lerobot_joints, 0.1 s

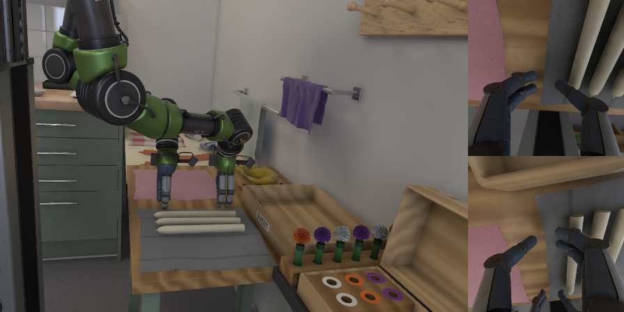R joints -30 6 76 36 -66 109, 436 43 34, 0 -4 -100, 0 -100 4, 28, tips 0 -23 145, 12 22 146, -12 22 146. L joints -31 -22 103 36 -64 110, 272 43 34, -1 3 -100, 0 -100 -3, 28, tips 0 23 145, 12 -22 147, -12 -22 147. Torso joints 754. Camera 199 -919 455, 25 93 -28, 97 -23 10
{"right_j1.pos": -29.6, "right_j2.pos": 5.7, "right_j3.pos": 76.2, "right_j4.pos": 36.0, "right_j5.pos": -65.7, "right_j6.pos": 109.0, "right_grip.pos": 22, "right_thumb_x.pos": 0.0, "right_thumb_y.pos": -23.1, "right_thumb_z.pos": 145.3, "right_index_x.pos": 11.5, "right_index_y.pos": 22.3, "right_index_z.pos": 146.0, "right_middle_x.pos": -11.5, "right_middle_y.pos": 22.3, "right_middle_z.pos": 146.0, "left_j1.pos": -31.0, "left_j2.pos": -22.2, "left_j3.pos": 102.5, "left_j4.pos": 36.2, "left_j5.pos": -63.8, "left_j6.pos": 109.5, "left_grip.pos": 23, "left_thumb_x.pos": 0.0, "left_thumb_y.pos": 23.3, "left_thumb_z.pos": 145.3, "left_index_x.pos": 11.5, "left_index_y.pos": -22.4, "left_index_z.pos": 146.6, "left_middle_x.pos": -11.5, "left_middle_y.pos": -22.0, "left_middle_z.pos": 146.6, "t1.pos": 753.9}

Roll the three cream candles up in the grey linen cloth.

{"right_j1.pos": -29.5, "right_j2.pos": 5.8, "right_j3.pos": 75.4, "right_j4.pos": 36.2, "right_j5.pos": -65.2, "right_j6.pos": 108.5, "right_grip.pos": 23, "right_thumb_x.pos": 0.0, "right_thumb_y.pos": -23.4, "right_thumb_z.pos": 145.4, "right_index_x.pos": 11.5, "right_index_y.pos": 22.7, "right_index_z.pos": 146.1, "right_middle_x.pos": -11.5, "right_middle_y.pos": 22.7, "right_middle_z.pos": 146.1, "left_j1.pos": -31.3, "left_j2.pos": -22.0, "left_j3.pos": 101.7, "left_j4.pos": 36.2, "left_j5.pos": -63.0, "left_j6.pos": 109.4, "left_grip.pos": 22, "left_thumb_x.pos": 0.0, "left_thumb_y.pos": 23.2, "left_thumb_z.pos": 145.2, "left_index_x.pos": 11.5, "left_index_y.pos": -22.5, "left_index_z.pos": 146.6, "left_middle_x.pos": -11.5, "left_middle_y.pos": -21.7, "left_middle_z.pos": 146.8, "t1.pos": 753.9}
